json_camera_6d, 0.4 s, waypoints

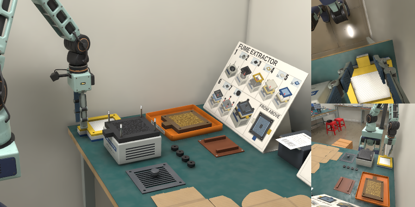R -263 56 1801, -1 92 39, -40 -36 84, 52. Base. Camera 806, 1 -92 -38
{"arm": {"position": [-0.263, 0.056, 1.801], "rotation": [-0.915, 0.149, -0.374, -0.403, -0.356, 0.843], "gripper": 0.052}, "base": [0.000, 0.000, 0.000]}

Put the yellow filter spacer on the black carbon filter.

{"arm": {"position": [-0.262, 0.070, 1.808], "rotation": [-0.915, 0.149, -0.374, -0.402, -0.356, 0.843], "gripper": 0.052}, "base": [0.000, 0.000, 0.000]}
